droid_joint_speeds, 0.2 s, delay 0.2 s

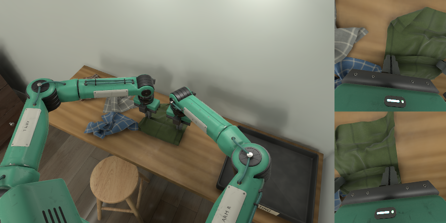R joints 98 8 -108 70 -78 77 -122, 674 12 34, 1 -1 -100, 2 -100 1, 2. L joints 93 33 -99 85 93 -82 52, 666 172 36, 1 0 -100, 0 -100 0, 3. Torso joints 579. Base. Camera 133 -191 927, 53 26 -80, 44 -90 0

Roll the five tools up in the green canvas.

[0.11, 0.04, 0.06, 0.12, 0.05, 0.09, 0.07, 0.97, 0.10, 0.04, 0.07, 0.10, 0.06, -0.12, 0.05, 0.97, 0.000, 0.000, 0.000, 0.00]
